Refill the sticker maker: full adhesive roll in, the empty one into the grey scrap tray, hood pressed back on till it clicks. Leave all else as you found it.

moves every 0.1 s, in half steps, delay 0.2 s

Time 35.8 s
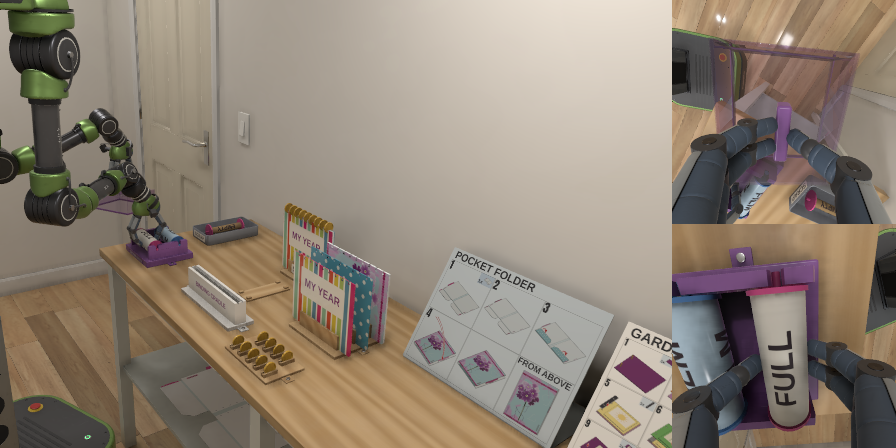C520 R356690719499600500422500438042t500471645i512530647m488530647e325631623 L321659770500600500542500591008t500511646i512486645m488486645e250629702

Rt500496500i500504500m500504500
Rt500494500i500505500m500505500
Ri500503500m500503500
Rt500497500i500502500m500502500
hold
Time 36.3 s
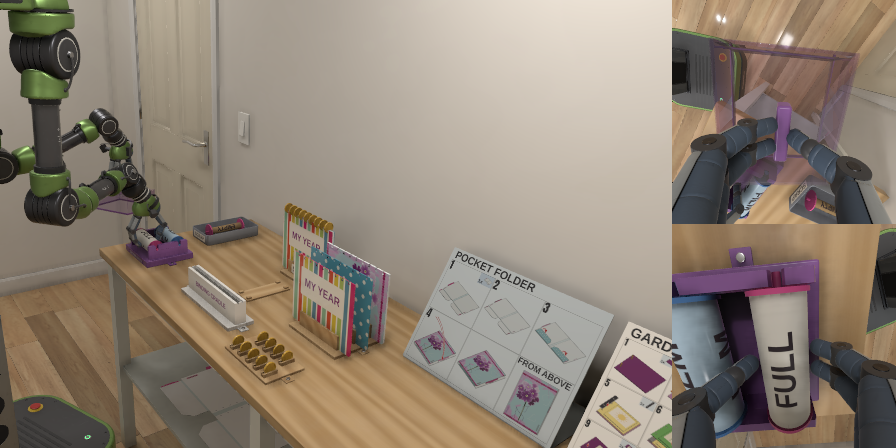C520 R356691719499600500422500438053t500464645i512535647m488535647e325631623 L321659770500600500541500591008t500511646i512486645m488486645e250629702

R498494499
R498470499
R499440498 L501496496500502500500
R507406494 L519490476500506500500
R519388485t500497500i500503500m500503500 L540482454502514499500
R547398465500506500500 L565474427504522499500
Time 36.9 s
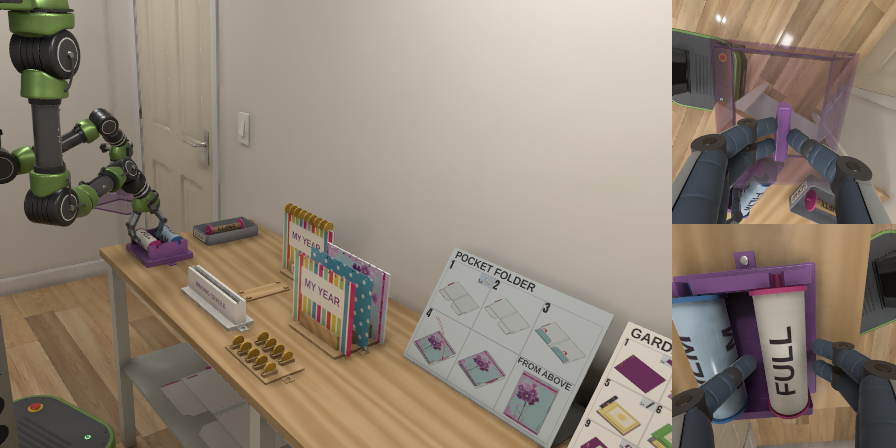C520 R356685719499600500422500438055t500464645i512535647m488535647e325631623 L321658770500600500542500591008t500511646i512486645m488486645e250629702

R574422443500512500500t500496500i500504500m500504500 L583470408504528499500
R597448427500518500500 L594472394504530499500
R609464419499520498500t500496500i500504500m500504500 L599478389504532499500
R614472416498520499500 L600488387503532497500
R616476414498518499500t500496500i500504500m500504500 L600496387503534497500
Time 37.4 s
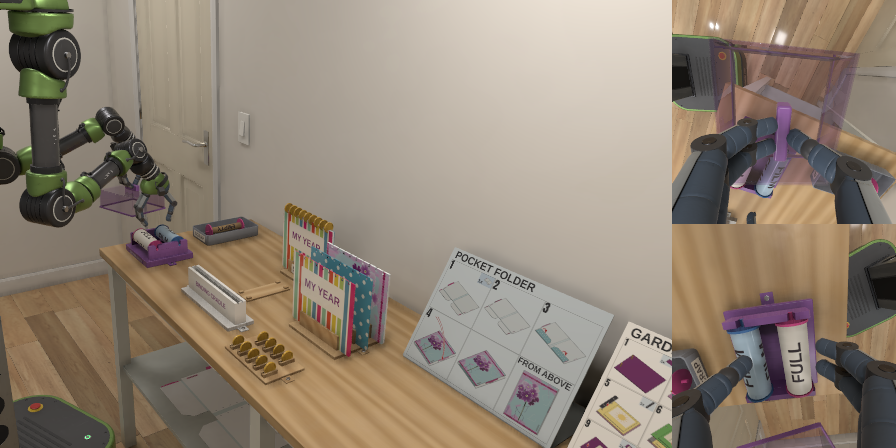C520 R370668709499600501417500444063t500459645i512540647m488540647e322631621 L337654753500600503558498582008t500511646i512486645m488486645e255628700

R616478414499518498500t500497500i500504500m500504500 L600506387503534497500
R614478416499518498500t500496500i500504500m500504500 L597514390503534497500
R600482426499516498500 L586516403503528497500
R583484437499514498500 L570514419503524497500
R551490460 L546508447501516498500
